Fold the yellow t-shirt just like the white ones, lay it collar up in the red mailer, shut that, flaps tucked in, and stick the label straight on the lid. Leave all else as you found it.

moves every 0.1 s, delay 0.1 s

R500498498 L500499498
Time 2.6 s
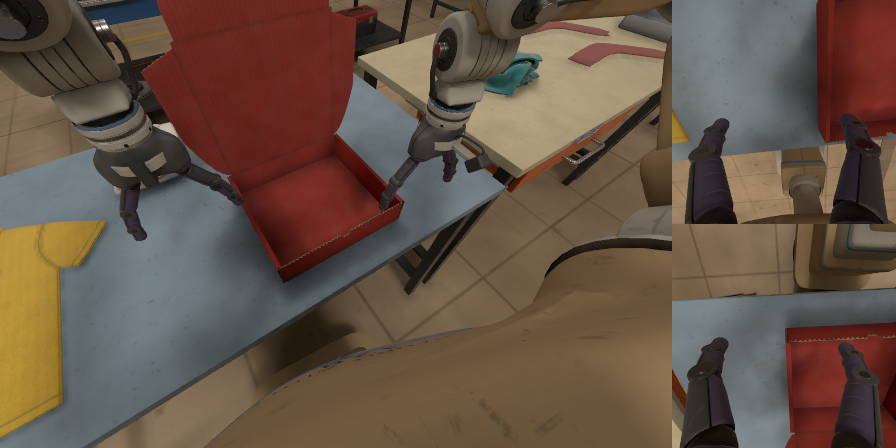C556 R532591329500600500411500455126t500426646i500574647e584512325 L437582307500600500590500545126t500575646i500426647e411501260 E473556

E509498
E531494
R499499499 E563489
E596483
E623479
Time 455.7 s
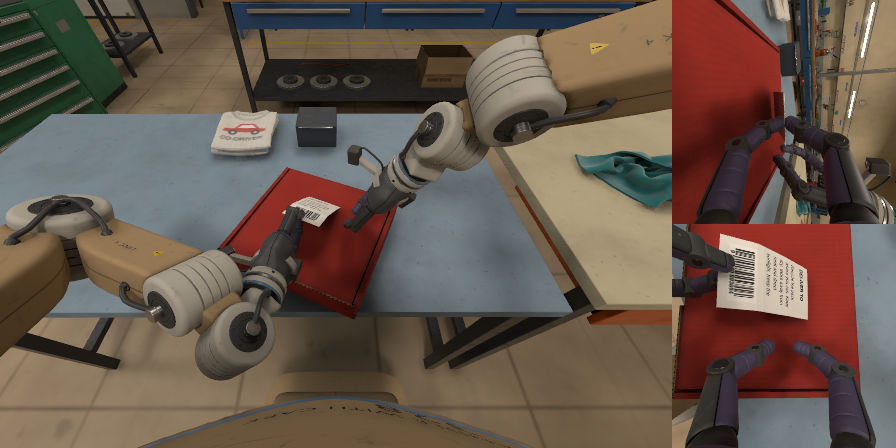C552 R502597328455587520542500591021t500481646i500519646e579510295 L478592321519527594512404525000t500507645i500495645e410568295 E500552

hold
R500498499
R500498499500500500500
hold
hold
hold
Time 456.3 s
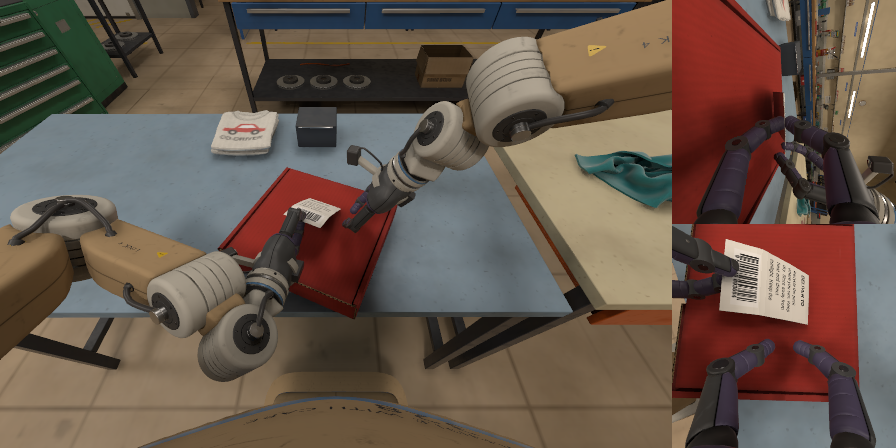C552 R502597328455587520541500591021t500481646i500519646e580510295 L478592321518527594512404526000t500507645i500495645e410568295 E500552

hold
L499499499
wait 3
L500501498499499500500
L500503497498499501500
L500502497497500501500
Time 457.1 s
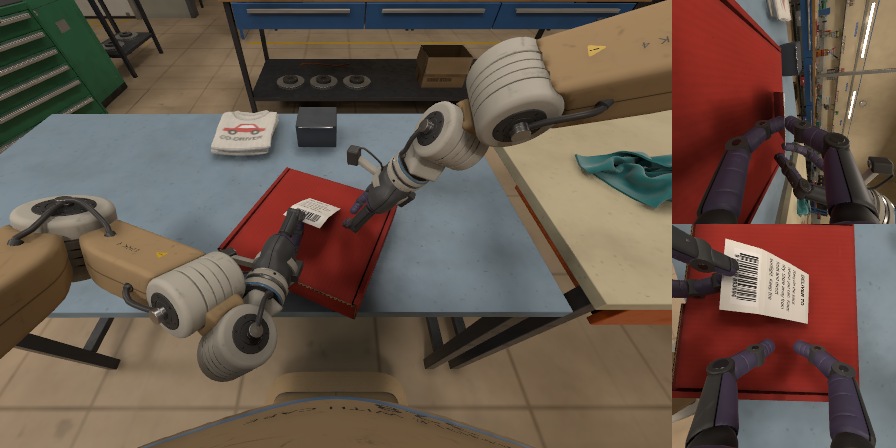C552 R502597328455587520541500591021t500481646i500519646e580510295 L478593321518529594512404527000t500507645i500495645e410569294 E500552

L500501498497500501500
L500502498496500502500
L500502498496500502500
L499501498496500502500
L499502498495500502500
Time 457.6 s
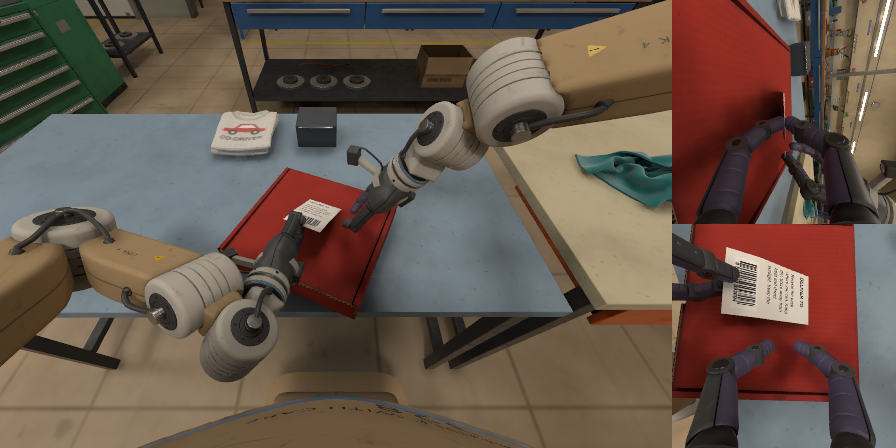C552 R502597328455587520541500591021t500481646i500519646e580510295 L478595320516537592515407534000t500507645i500495645e408573292 E500552

L500502498495500502500
L500502498495500502500
R497496500 L499502498495500502500
R494494501 L499502499495500502500
R492493502 L500502499495500502500
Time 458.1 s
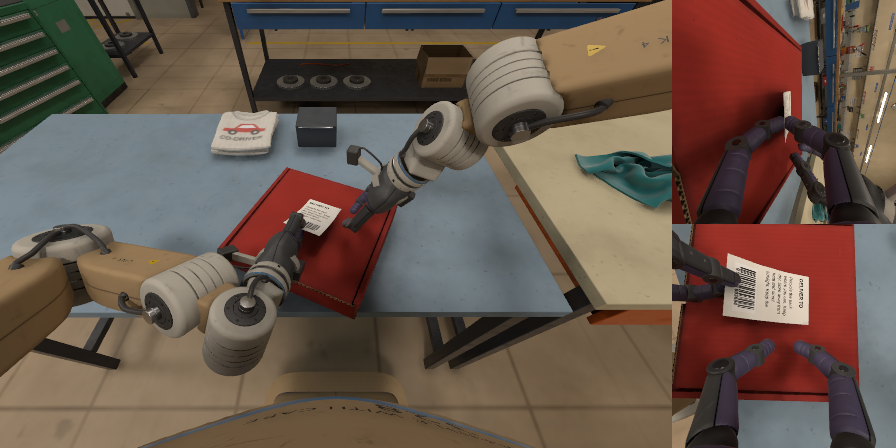C552 R501596328455587520541500591021t500481646i500519646e578509295 L477597320514546588518412543000t500507645i500495645e406578288 E500552

R491494502 L500502499495500502500
R490496503 L500502498495501502500
R488497504 L500502498496500502500
R487499504 L500501499496500502500
R488500504 L501501500496500502500
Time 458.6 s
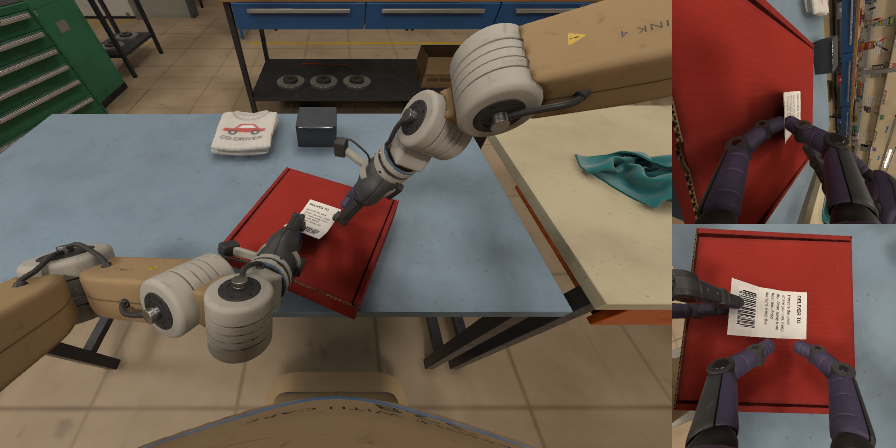C552 R495595331455587520540500591021t500481646i500519646e573509296 L477599319512555582523418552000t500507645i500495645e406583284 E500552

R488500504 L501501499497500501500
R488500504 L500500499498500501500
R489501504
R490503503
R491503503
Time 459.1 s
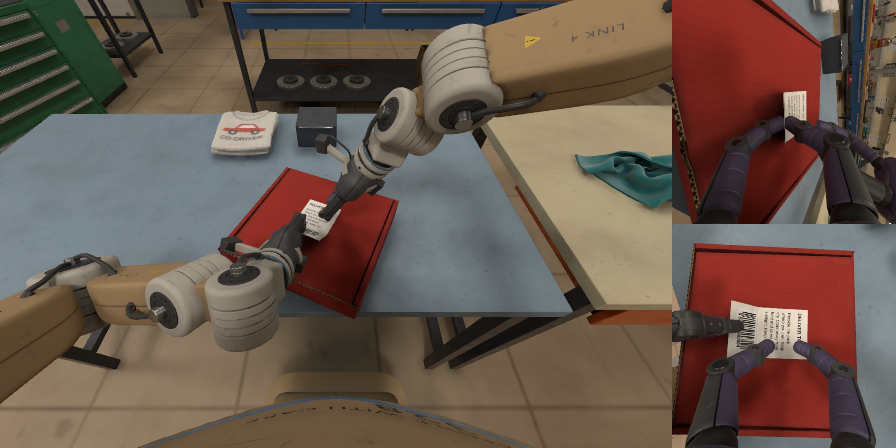C552 R489596334455587520541500591021t500481646i500519646e566511297 L477600319511559580524420555000t500507645i500495645e407585283 E500552

R493502502 L500499499500500500500
R496501501
hold
hold
hold
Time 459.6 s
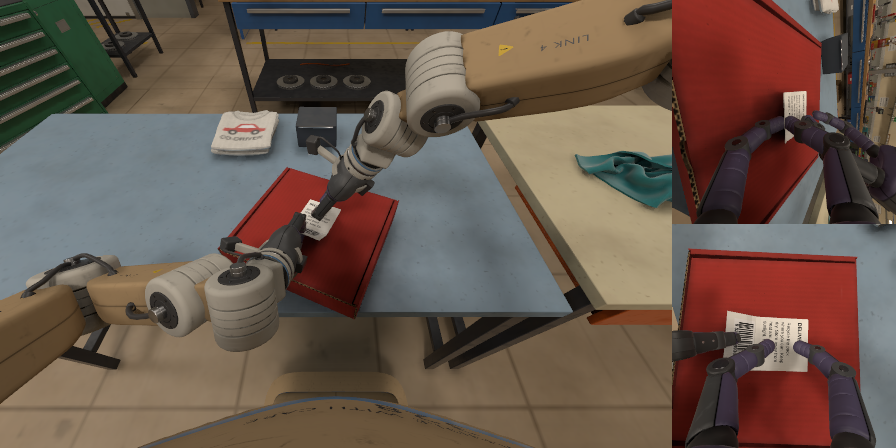C552 R487597335455587520541500591021t500481646i500519646e564513298 L477600319512559580524420555000t500507645i500495645e407585283 E500552

R500501498
R500504498
R500506498
R500506498
R500505498
R500505498
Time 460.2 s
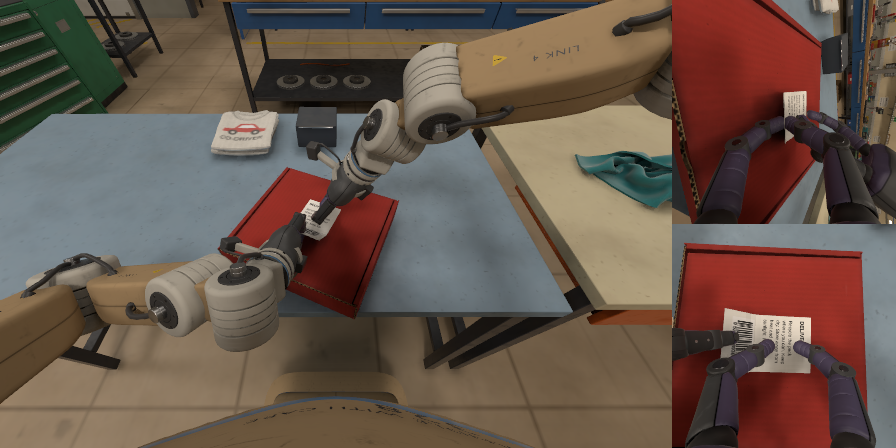C552 R486600334455587520541500591021t500481646i500519646e564515298 L477600319511559580524420555000t500507645i500495645e407585283 E500552

R501504498
R501503499 Lt500492497i500513493
R501504499
R501505499
R501506499
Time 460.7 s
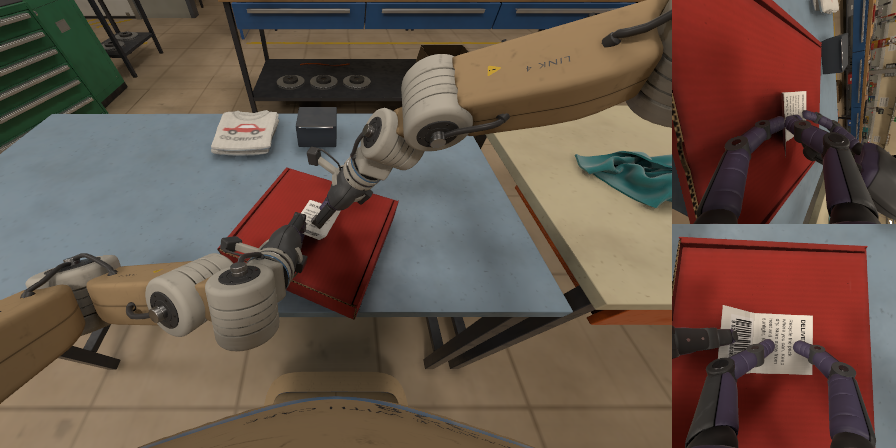C552 R486602334454586521541500591021t500481646i500518646e564516299 L477600320511559580524420555000t500507645i500495646e407585283 E500552

R501506499t500500501
R501507499t500501500i500498500
Rt500505499i500493498
Rt500508497i500488496
hold
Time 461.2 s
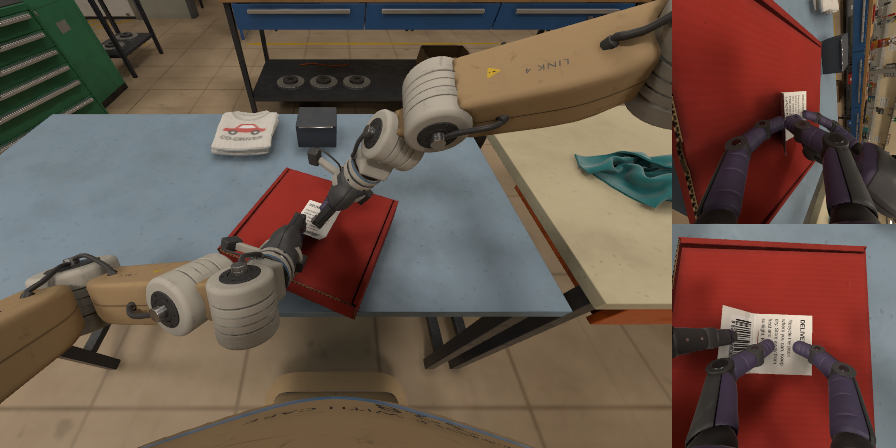C552 R486602334454586520540500592017t500482645i500516645e564516299 L477600320511559580524420555000t500507645i500495646e407586283 E500552

Rt500507498
Rt500497503i500510504
Rt500495503 Lt500494497i500511495
Rt500494504 Lt500498499i500504498
Ri500507502 Lt500501500i500499500
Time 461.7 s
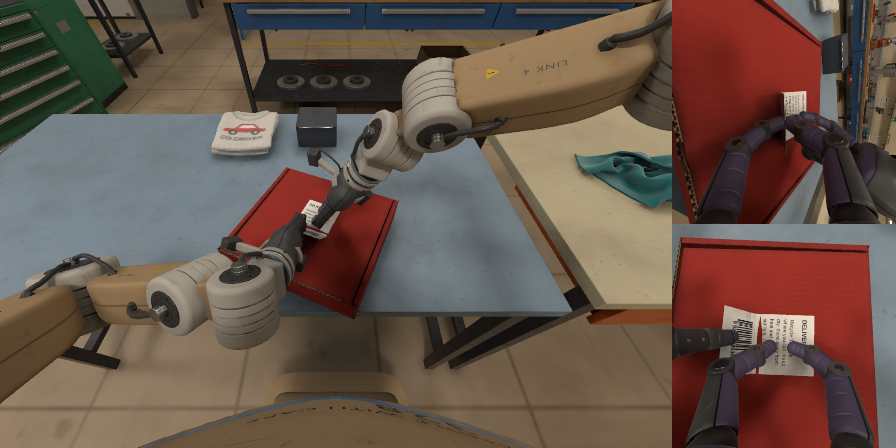C552 R486602334454586520540501591014t500483645i500513645e564516299 L477600320511559580524420555000t500508645i500495646e407586283 E500552

R501506499t500495503i500507503 Lt500503500i500497500
Ri500507502 Lt500505500i500495500
Rt500495502i500507502 Lt500506500i500492500
Rt500494502i500508502 Li500492500
Ri500508503 Lt500503501i500493500
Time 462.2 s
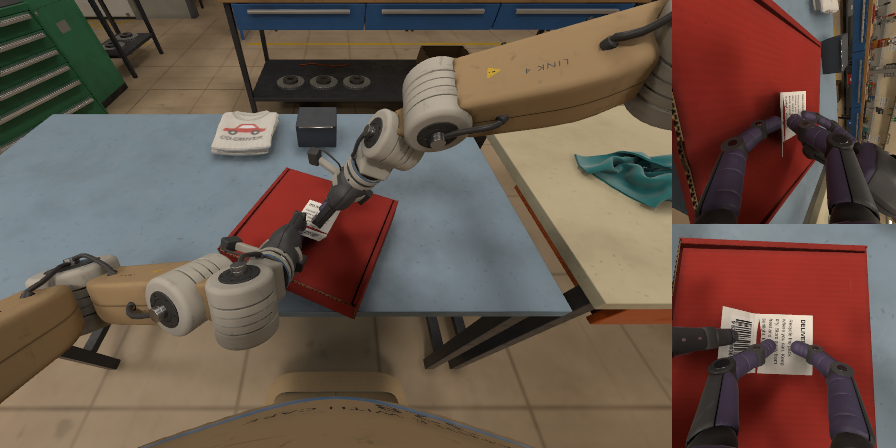C552 R486602335454586520540500591017t500482646i500516645e564516299 L477600320511559580524420555009t500513645i500488646e407586283 E500552

Ri500508503 Li500494500
Rt500493503i500509503 L501498499
L501498499i500495501
Ri500510504 L501497500
Ri500510503 L501497500
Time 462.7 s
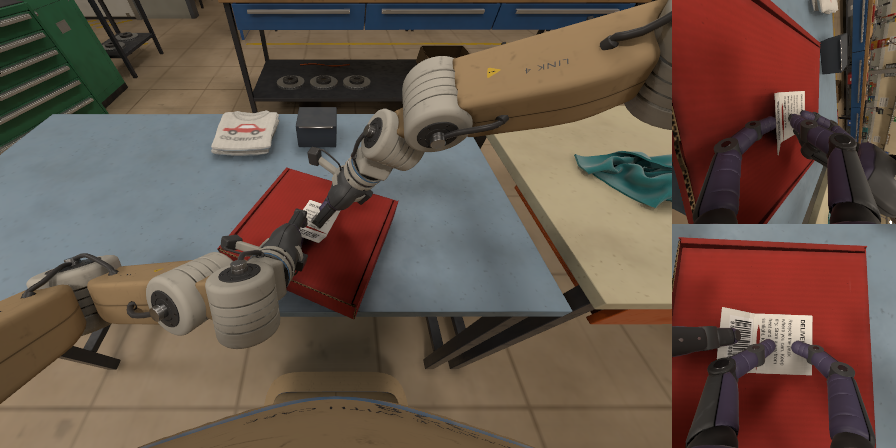C552 R486602335454586520540500591018t500482646i500517646e564516299 L477600320511559580524420555015t500515646i500484646e408586283 E500552

Rt500492502i500510503 L501496501i500498501
Ri500511503 L501496501
L501497501i500500501
Ri500512504 Li500501501
Rt500492503 Li500502501
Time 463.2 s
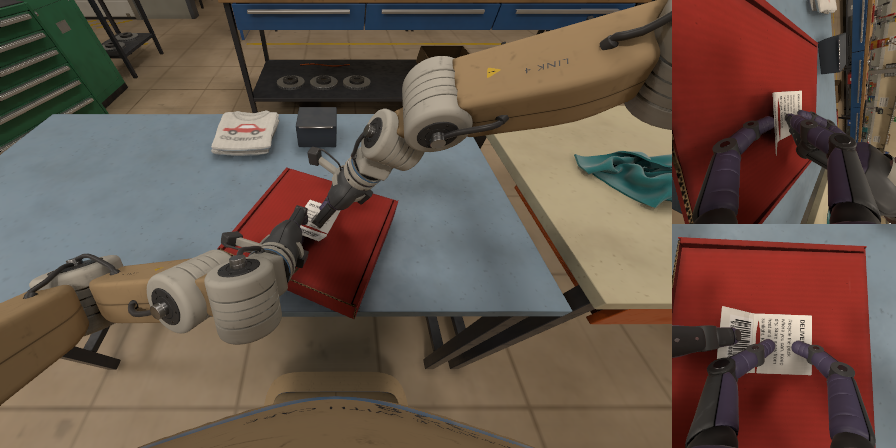C552 R486602335454586521541500591018t500482646i500517646e564516299 L478598321511559580524420555016t500515646i500482647e408586283 E500552

Ri500513504 Li500502500
hold
Ri500514504
Rt500491503
Ri500514504 L499499498
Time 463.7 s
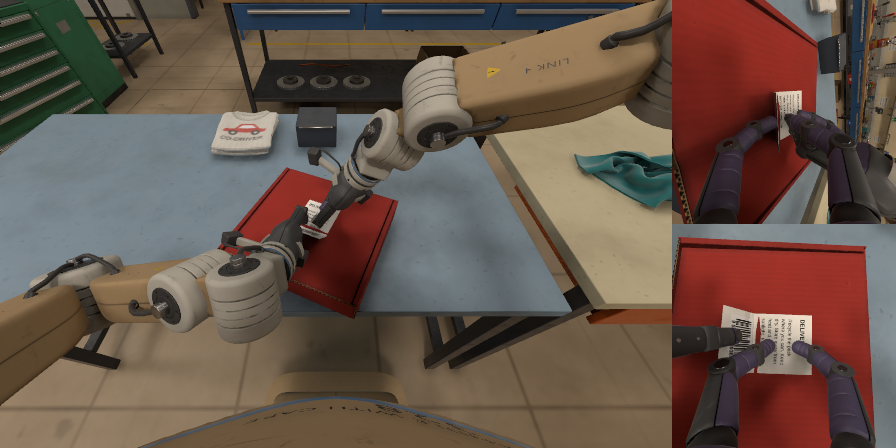C552 R486602335454586521541500591019t500482646i500517646e564516299 L478598321511559580524420555014t500515646i500485647e408586283 E500552

Rt500491502i500515504 L499499497
L499499496
Rt500491502 L498499495i500502499
Ri500516504 L498498495
L498498494
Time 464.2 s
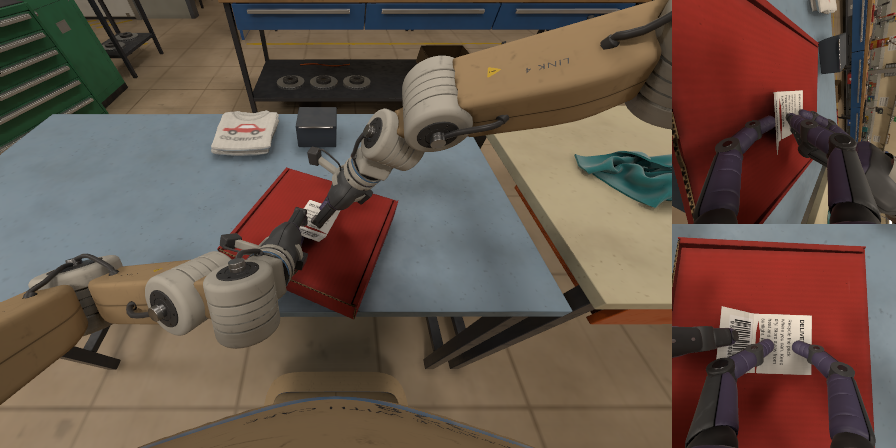C552 R486602335454586521541500591021t500480646i500517646e564516299 L477599320512559580524420555016t500515646i500482648e408586283 E500552

L497498493i500504498
Rt500493502i500517504 L497497492i500505497
L497498493i500506497
Rt500498501 L497498493
Rt500500501i500513503 L497498493i500506497
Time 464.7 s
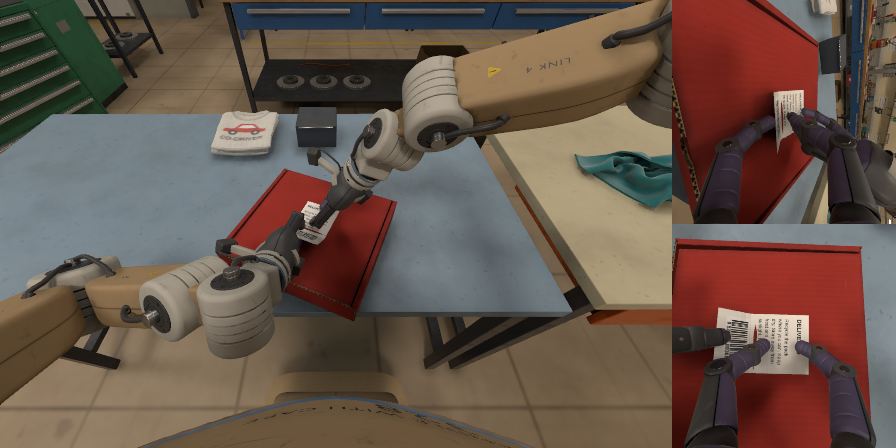C552 R486602334454586521540499591029t500476647i500521647e564516299 L476599317512558580524420555016t500515646i500483648e407586283 E500552

Rt500501500i500511503 L498497493
Rt500503500 L498497493i500504497
Ri500509503 L499499496i500499501
Rt500504499 Li500497501
Rt500504499i500507503
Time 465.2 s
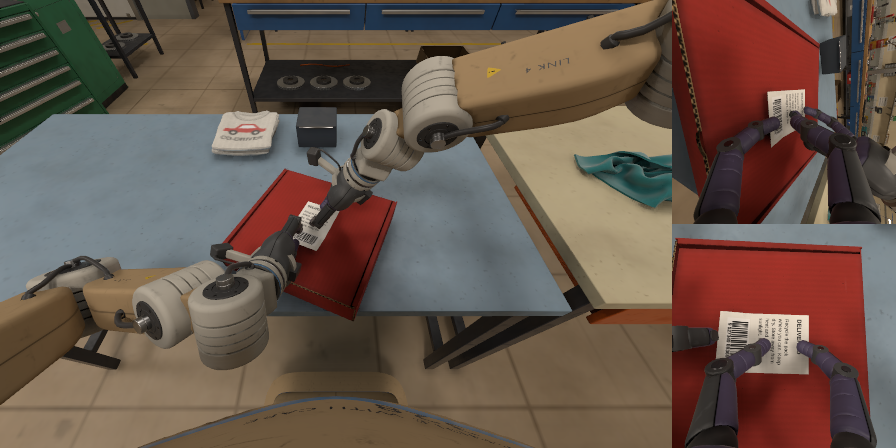C552 R486602335454586521540499591030t500476647i500523647e564516300 L476598315512558580524420555012t500515646i500487646e407586283 E500552

Rt500505499
Rt500504499i500507503
Rt500504499i500507503 L499498499
Ri500506503 L495495500
L491492500e491496501
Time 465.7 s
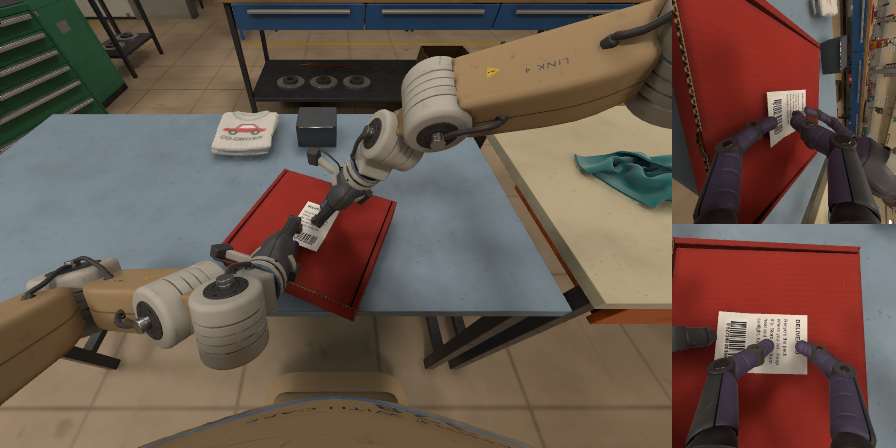C552 R486602335454586522541499591022t500482646i500520647e564516299 L474598316512559580524420555014t500515646i500485646e406586283 E500552

L488491501501500500500e488495501
L488491502502500499500
Rt500500499i500506503 L489493504503500499500
Rt500499500 L490494507504500498500
L492495513504501498500
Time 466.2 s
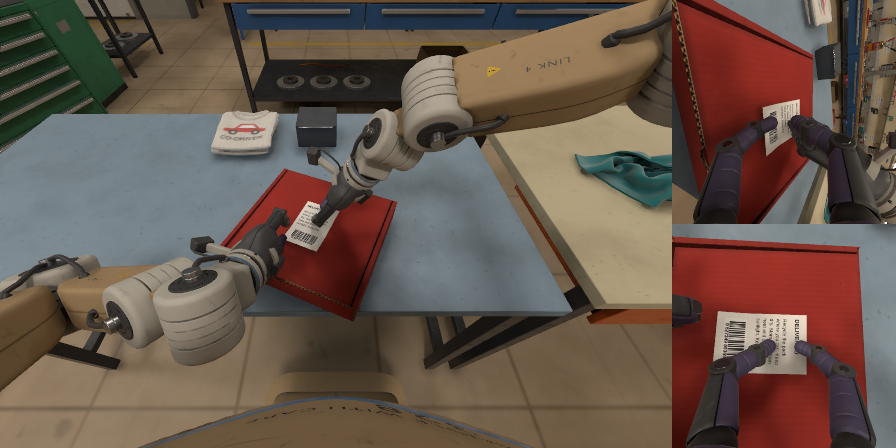C552 R486602335454586522541498591021t500482645i500520647e564516299 L468594318513555582522417552014t500515646i500485646e399583282 E500552

L493496518504501498500
Rt500499500 L493497522505501497500
Ri500505502 L493497524505502497500
L491496524504503497500
L490495522504503497500
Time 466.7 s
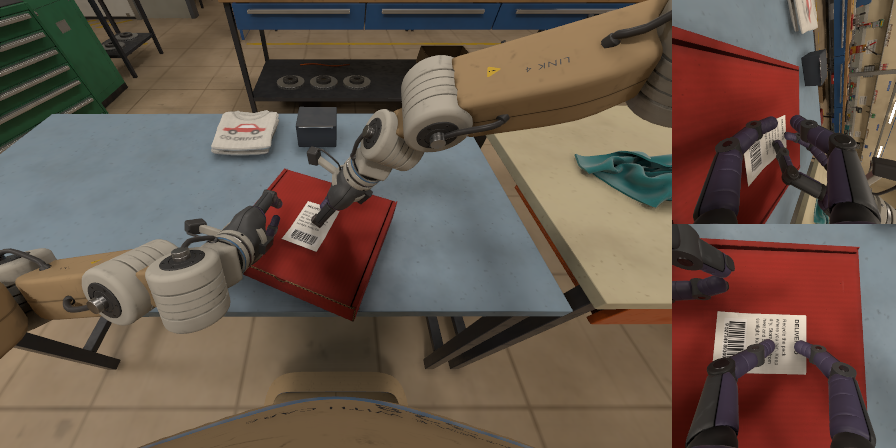C552 R486602335454586522541498591022t500481645i500520646e564516299 L464592330518548586520413544014t500515646i500485646e388577280 E500552

Rt500499501i500505503 L490495519503504497500
L490494518502504497500e486513477
Ri500504503 L492495511e496524475
L496497504501501499500e504521483
Le509518489
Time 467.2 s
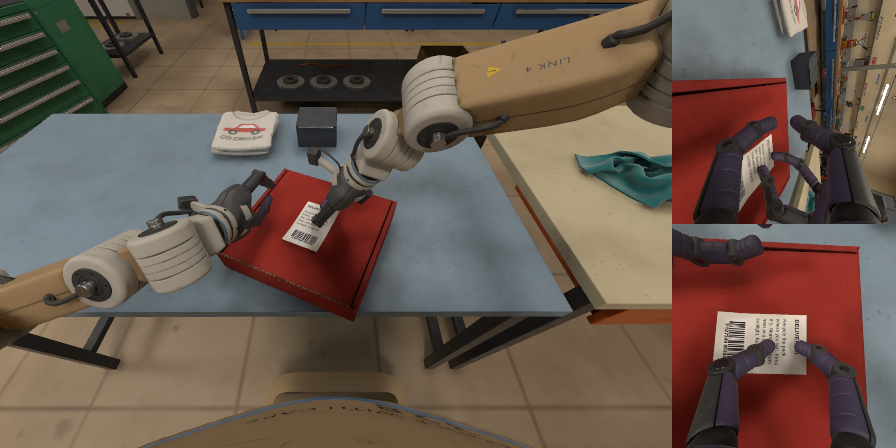C552 R486602335454586522541498591022t500482646i500520647e564516299 L460591338524545586518411541014t500515646i500485646e384584271 E500552

Rt500498501 Le513519490
L500498499e515519491
Ri500503503 Le518519492
Le521518493
L498498503500500500500t500510499i500491500e521518492
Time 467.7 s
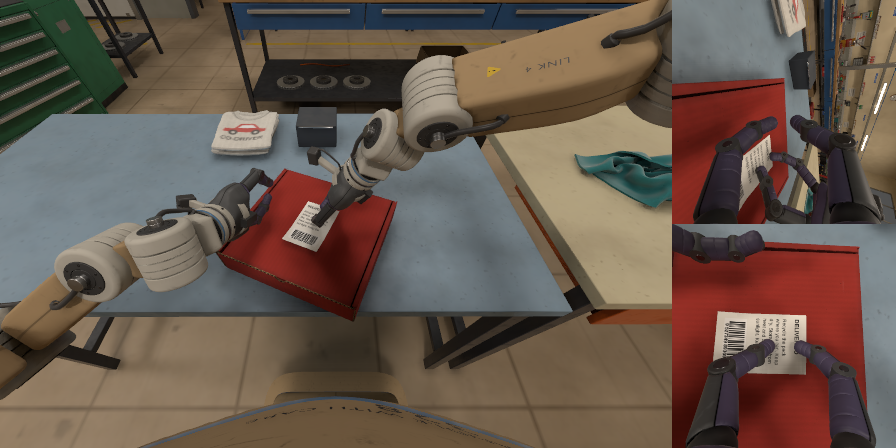C552 R486602335454586522541498591022t500481646i500519647e564516299 L460590338524544587518410540014t500515646i500485646e392593266 E500552

Rt500498500 L493496511501502499500t500518499i500482500e520518488
L488494517502504498500t500516500e517514490
Ri500503502 L485493518502504497500e505504497
L485492517501504497500e492495502
L485491517502504498500e486491504
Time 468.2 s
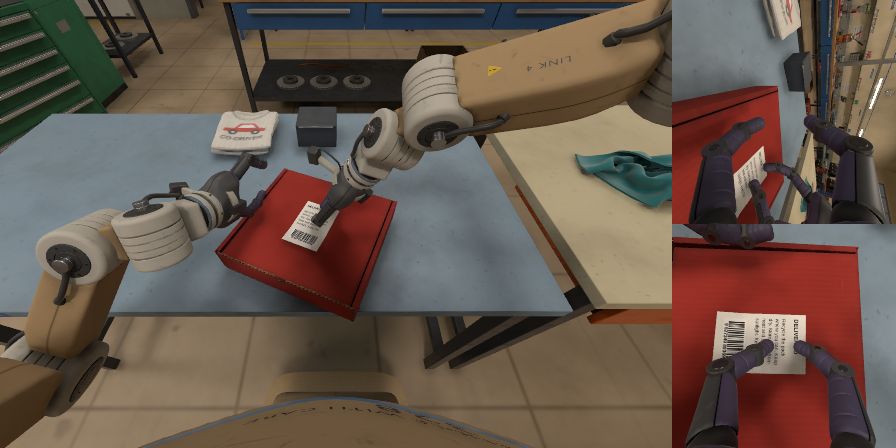C552 R486602335454586522541498591022t500480646i500519647e564516299 L454588347532541586517409537048t500533646i500468646e397598263 E500552

L485492516502504498500e486492503
L484492515501504497500e487492502
L485491514501503497500e489492502
Rt500500501 L486492513502503498500
Ri500503502 L487493512502503498500
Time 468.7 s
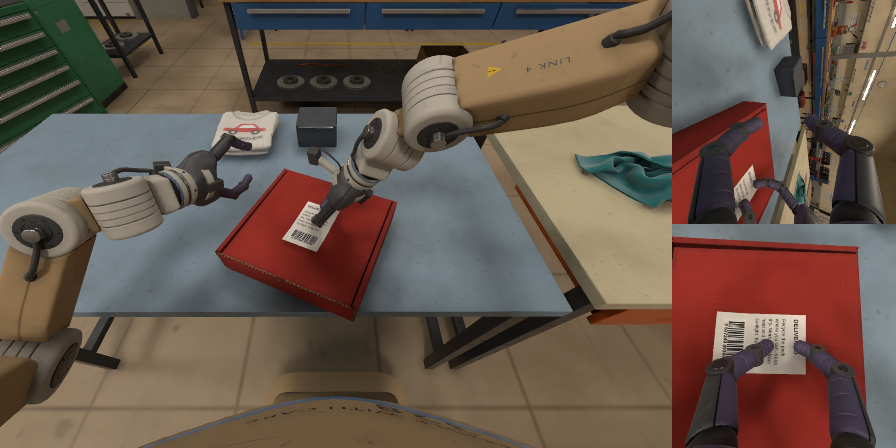C552 R486602335454586522541498591023t500480646i500519647e564516299 L447584354538537584515407534049t500533646i500467646e390593264 E500552

L488493510501503498500
L489494509501503499500
Rt500499500 L490494508501503499500
L492495506501502499500
Ri500502501 L496496503
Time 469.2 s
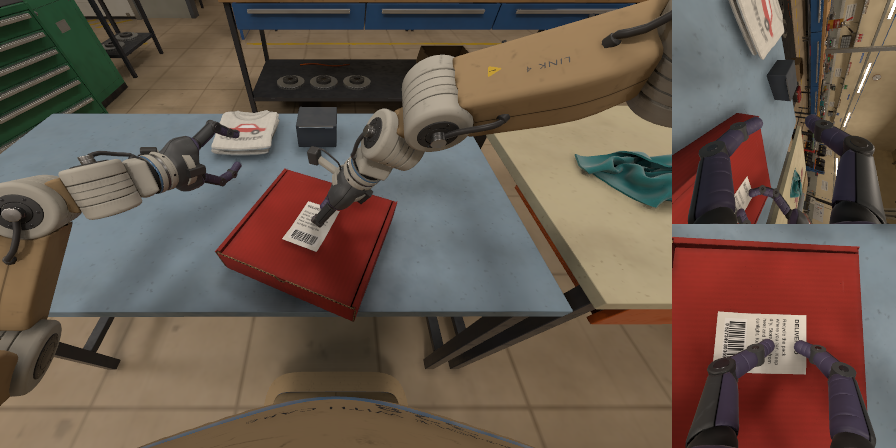C552 R486602335454586522541499591022t500481646i500520647e564516299 L441582360544535583514406532049t500533646i500467646e386590265 E500552

hold
hold
L501499499
R501505497i500501502
R501500497
R501495496t500504500i500496501
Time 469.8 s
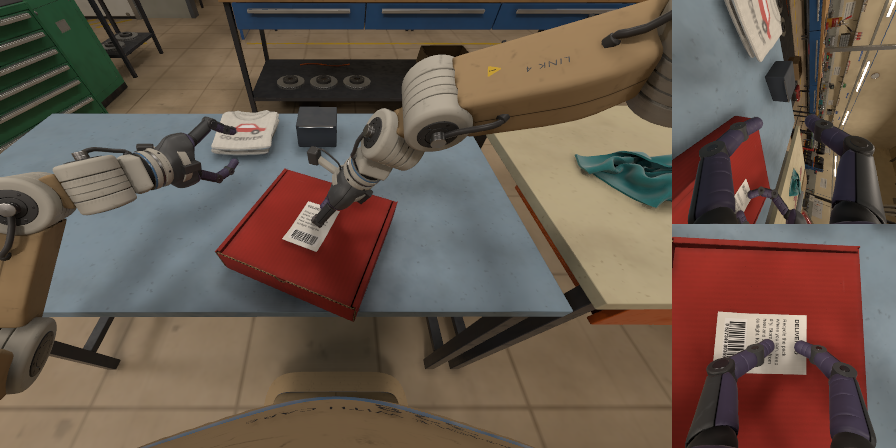C552 R487601334455587521541499591024t500480646i500521648e564515299 L440581361545534583514406531049t500533646i500467646e386590265 E500552

R499491494t500505500i500494500
R496489490t500505500i500492499
R492492483t500505500i500492499
R488495477t500505500i500493499e489493497
R486499474t500505500i500494500
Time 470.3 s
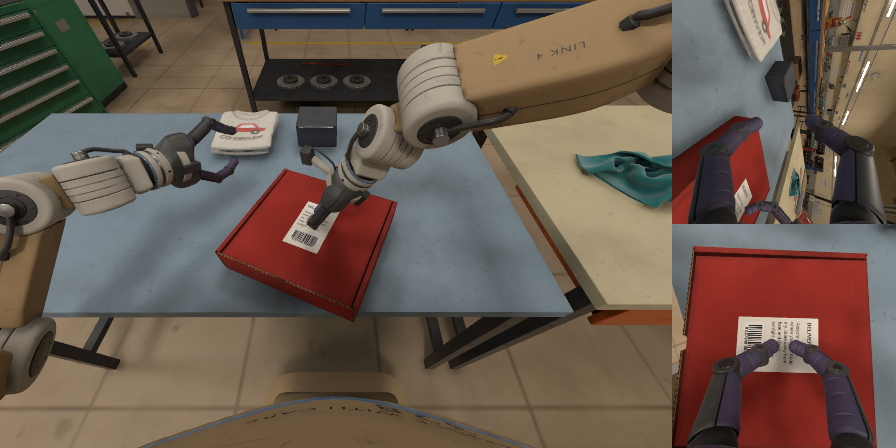C552 R482598326455587521541499591005t500489646i500510647e562512297 L440581360545534583514406531049t500533646i500467646e386590265 E500552

R487502475t500505500i500495500
R491504481t500505500i500495500
R495505488t500501499i500498499
R498507494t500505497i500491496
R500507498t500510496i500485493
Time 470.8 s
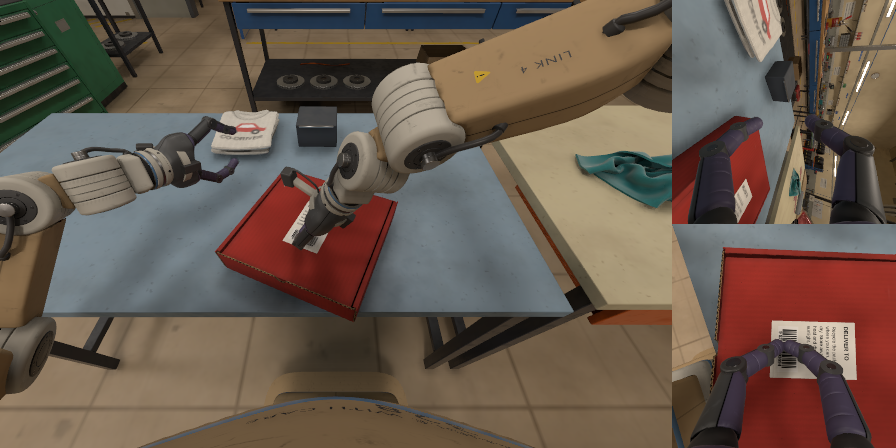C552 R478602319455587520541500591000t500493645i500506646e558512297 L440581360544534583514406531049t500533646i500467646e386590265 E500552

R501506500t500510496i500485493
R501505499t500503499i500495498
Rt500505498i500491496
R502502499t500509496i500485493
R502498499t500510495i500484492
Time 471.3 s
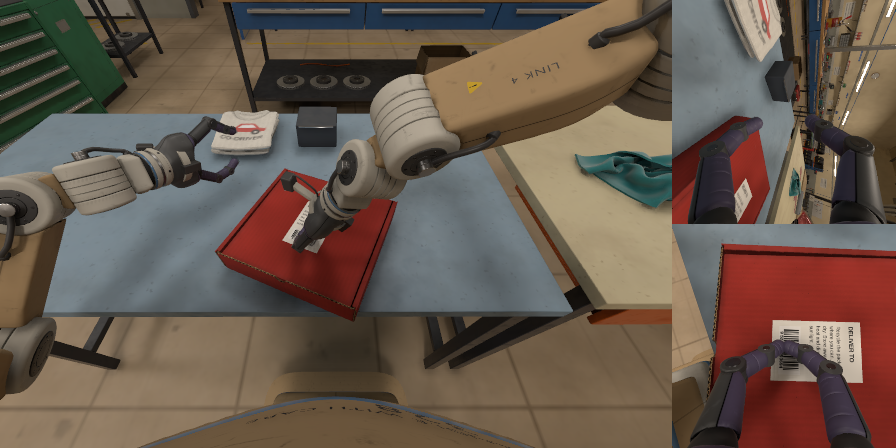C552 R478602320454587520541500591000t500494645i500505646e557513298 L440581361545534583514406531049t500533646i500467646e386590265 E500552

R501493500
R499490500t500509496i500486493
R496491501t500510496i500485493
R491495503i500484493
R488498505i500484492
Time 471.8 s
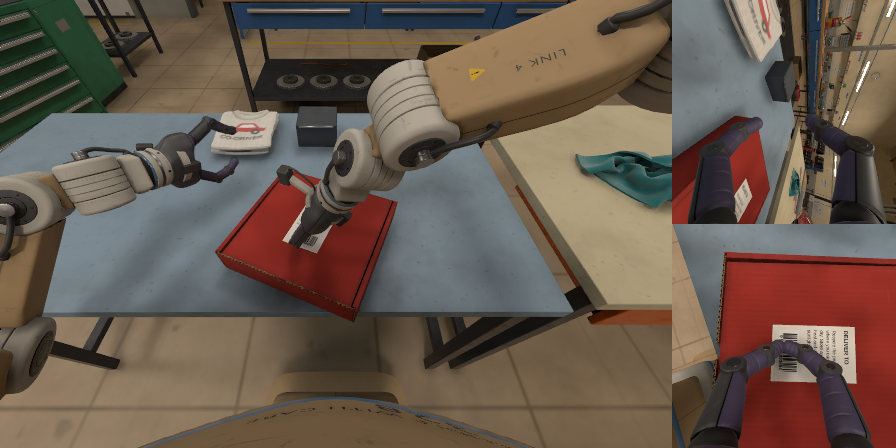C552 R476599321455587520541500591000t500494646i500505646e556512297 L440581360544534583514406531049t500533646i500467646e386590265 E500552

R490501503t500510495i500484492
R494503502
R498506500t500509496i500486493
R501507499t500502499i500496498
R502506499t500501499
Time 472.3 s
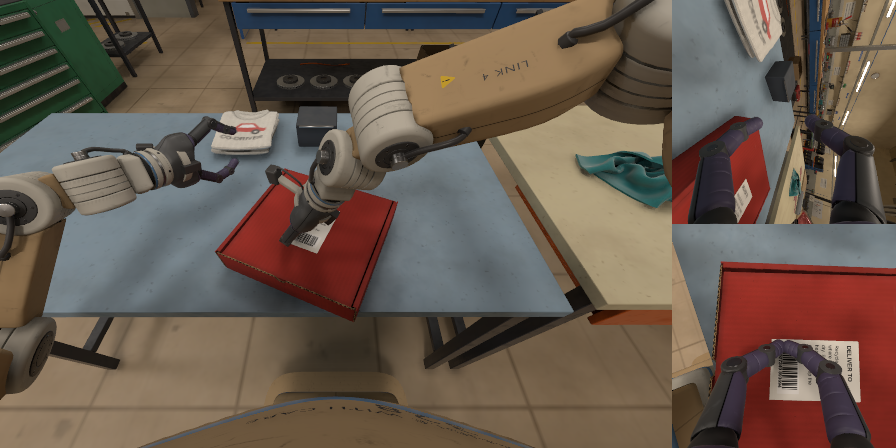C552 R472602322455587520540500591000t500493646i500505646e552514297 L440581360544534583514406531049t500533646i500467646e386590265 E500552

R501505499t500503499i500495498
Rt500507497i500489495
R502502499t500510495i500484492
R502498499
R502493500
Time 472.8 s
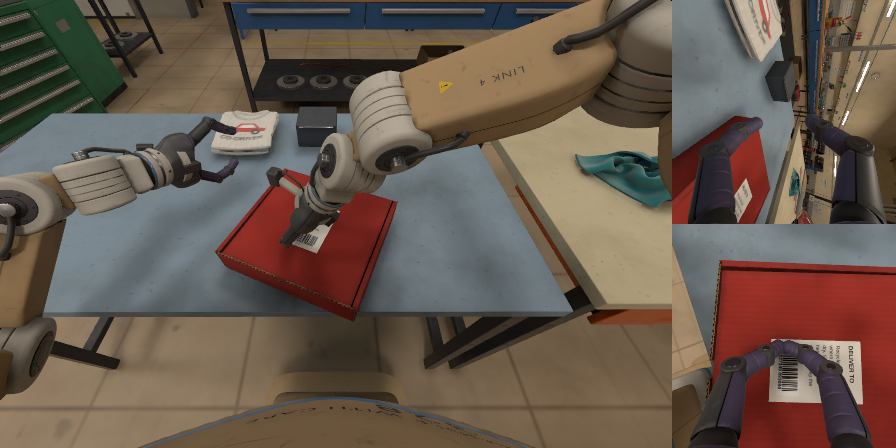C552 R472602322455587520540500591000t500494645i500505646e552515297 L440581361545534583514406531049t500533646i500467646e386590265 E500552

R503489502t500509497i500486494
R503490503t500510496i500485493
R502494502i500484493
Ri500484492
hold
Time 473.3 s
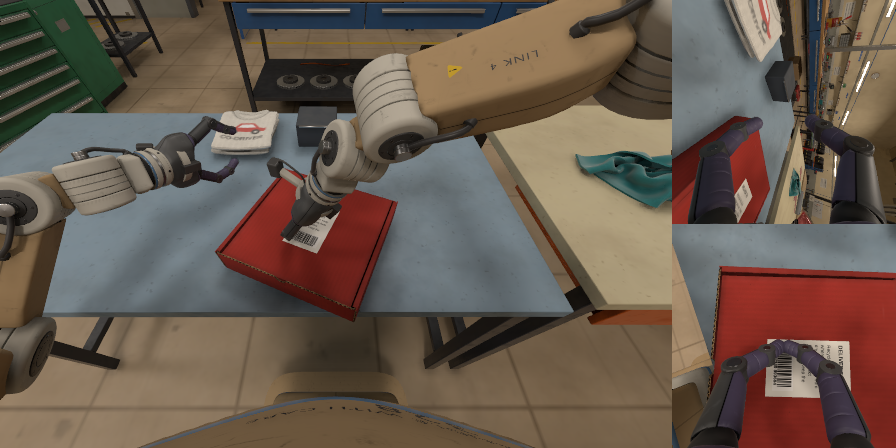C552 R473599324455587520541500591000t500494646i500505646e553513297 L440581360545534583514406531049t500533646i500467646e386590265 E500552

hold
R505499508
R509500517t500503498i500494497
R510502518t500501499i500497498
R508503513
R504505506
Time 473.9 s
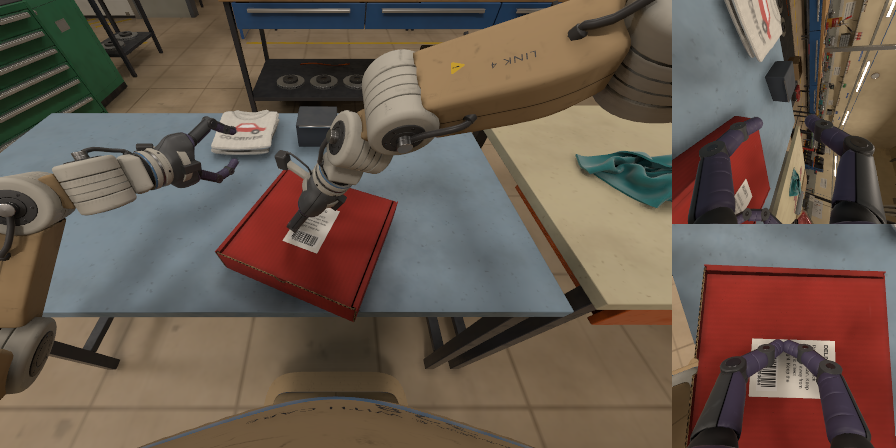C552 R476600330455587520541500591000t500493646i500506646e555515298 L440581360544534583514406531049t500533646i500467646e386590265 E500552

R501506501t500502499
R501506499
R501505499
R502505498t500505497i500491496
R502504499t500510496i500485493
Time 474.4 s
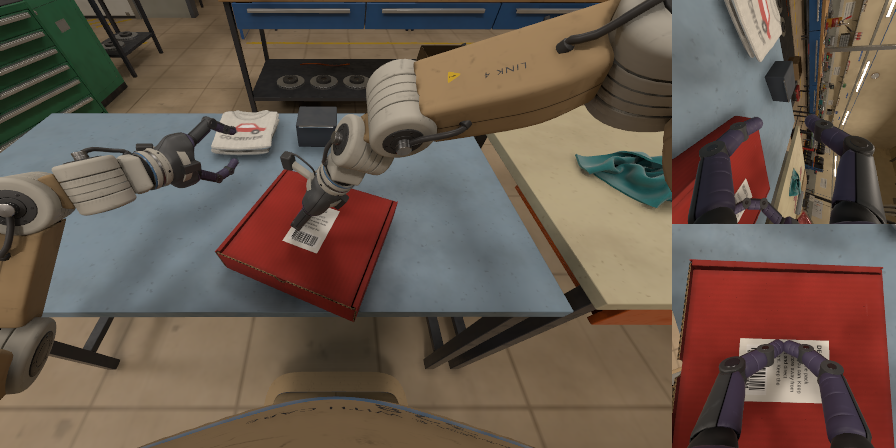C552 R476602332454586521541500591000t500493645i500506646e555516299 L440581360544534583514406531049t500533646i500467646e386590265 E500552

R502500499
R502495499t500510496i500485493
R503491501
R504490505
R507493513t500510496i500484493
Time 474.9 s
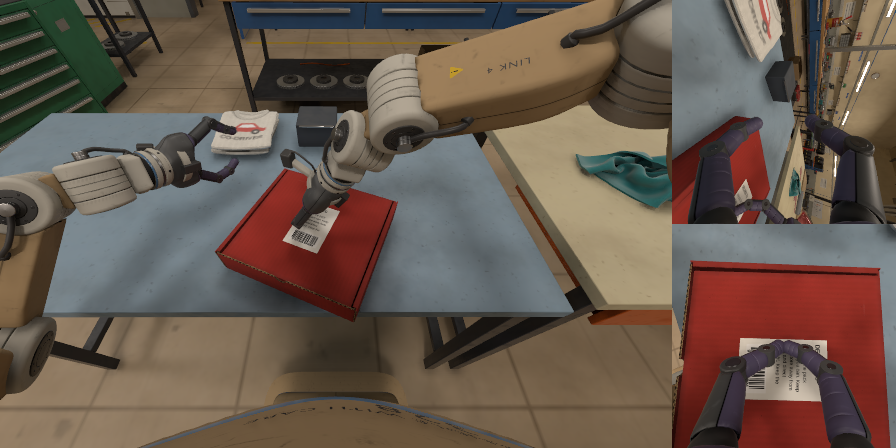C552 R477600332455587520541500591000t500494645i500505646e556515298 L440581360545534583514406531049t500533646i500467646e386590265 E500552

R510497519
R509501518
R507503512
R504505505t500507496i500489494
R502506500t500502499i500497498
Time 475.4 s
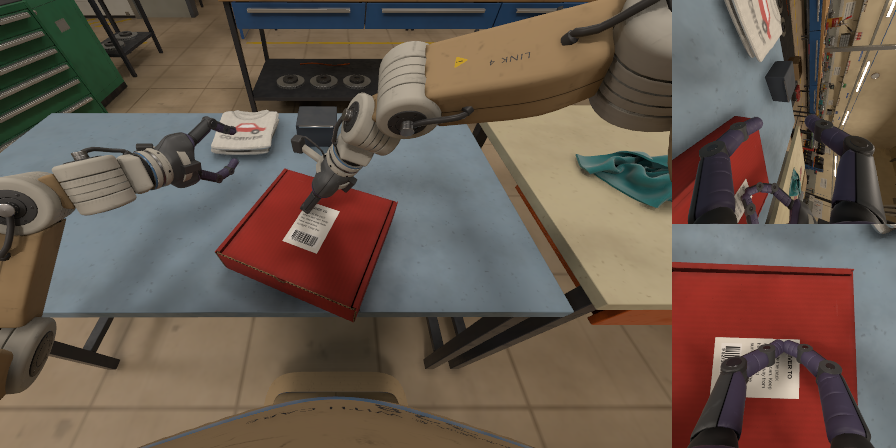C552 R480600340455587520540500591000t500494646i500505646e557517299 L440581360544534583514406531049t500533646i500467646e386590264 E500552

R501506499t500501499
R501506498
Rt500505497i500491496
R501505499t500509496i500485493
R501500499t500510496
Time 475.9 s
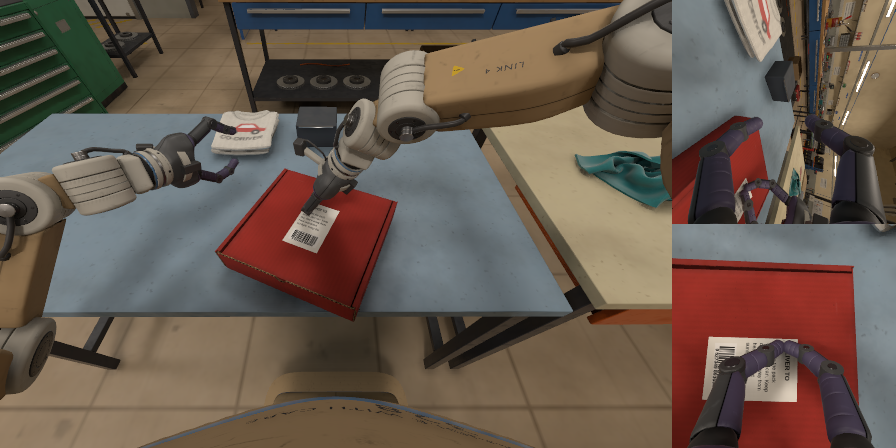C552 R480602341454586521540500591000t500493644i500505645e556518299 L440581361545534583514406531049t500533646i500467646e386590265 E500552

R502495498i500485493
R504491497
R506489496t500510496i500484493
R512491494
R517494492
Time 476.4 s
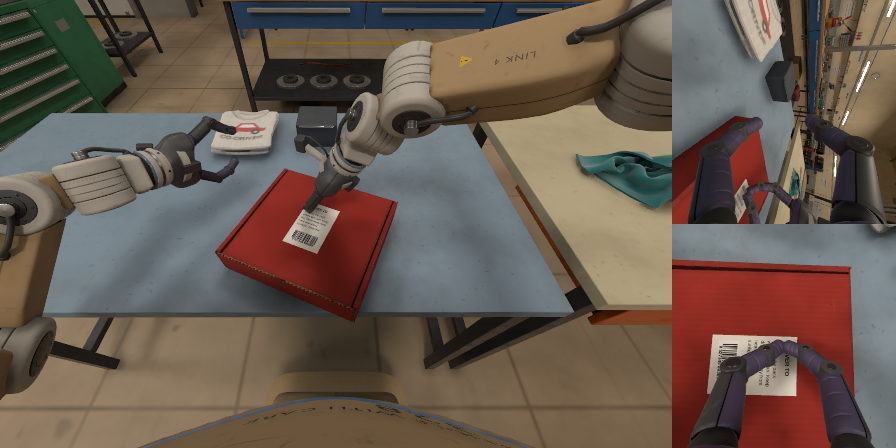C552 R482599340455587521541499591000t500494645i500505646e560515298 L440581360545534583514406531049t500533646i500467646e386590265 E500552

R520497490
R520500490
R516503492
R511505495t500504498i500493497
R506507497t500502499i500496498
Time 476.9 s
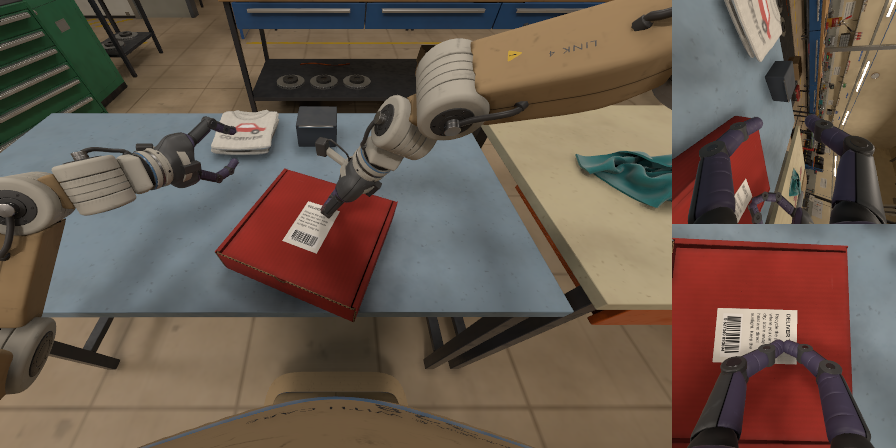C552 R491600335455587521541499591000t500494646i500505646e568514298 L440581360545534583514406531049t500533646i500467646e386590265 E500552

R502507498t500501499i500497498
R501507499
R501505499
R501505499t500506497i500491496
Rt500510496i500485493
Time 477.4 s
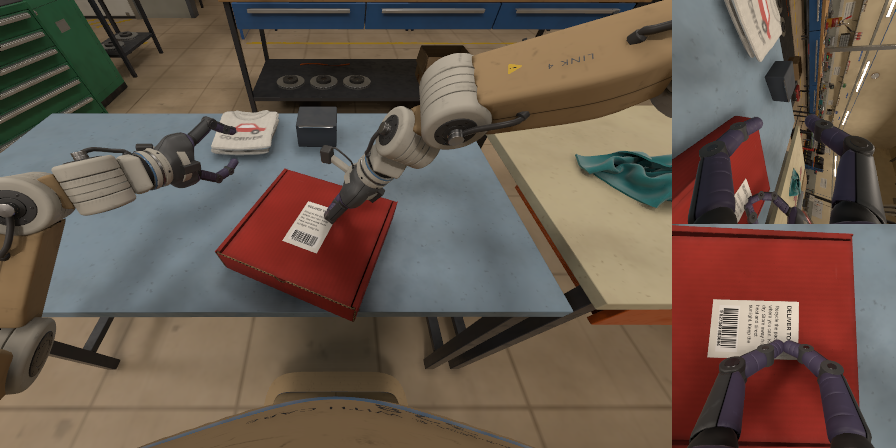C552 R491602336454586521541500591000t500493645i500506645e568515299 L440581361545534583514406531049t500533646i500467646e386590265 E500552

R502505499i500484493
R502505499
Rt500510496
hold
R502504499
R502500499
R502495499
R500492496
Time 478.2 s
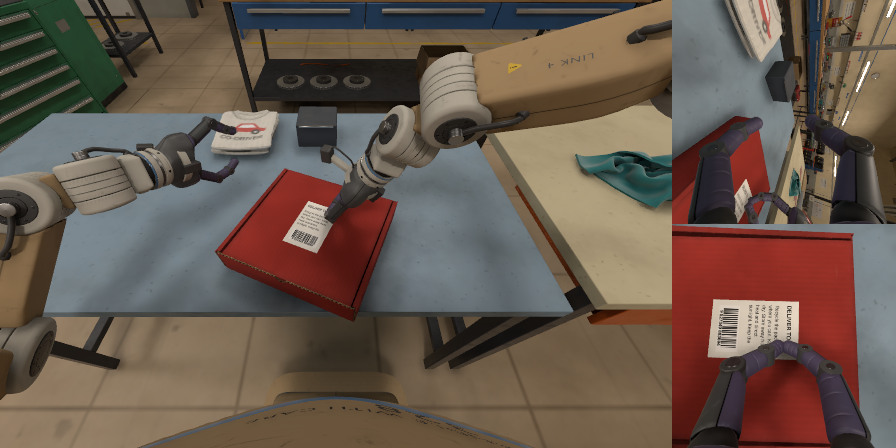C552 R492601335455587520541500591000t500494645i500505646e569515298 L440581361545534583514406531049t500533646i500467646e386590265 E500552

R498490492i500484492
R495493485
R492497478
R492500480
R495503486
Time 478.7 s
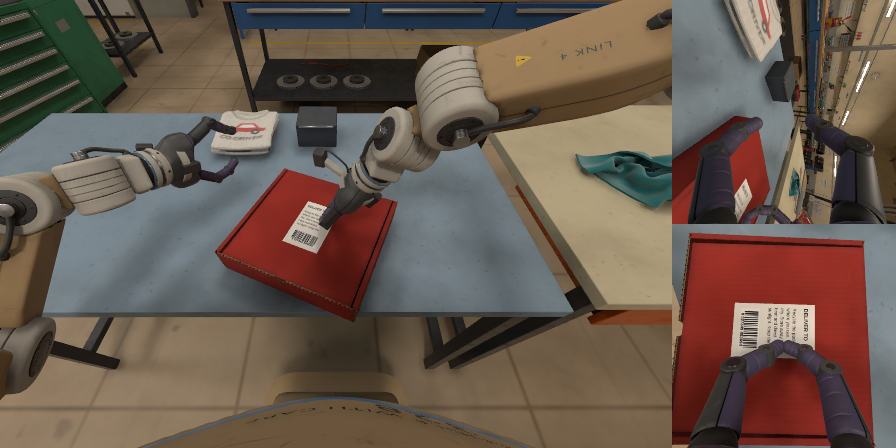C552 R489599328455587521541499591000t500494645i500505646e567512297 L440581360545534583514406531049t500533646i500467646e386590265 E500552

R498506492
R500507497t500505498i500493497
R501507499t500502499i500496498
R501505499t500502499i500497499
R502505499t500505498i500491496
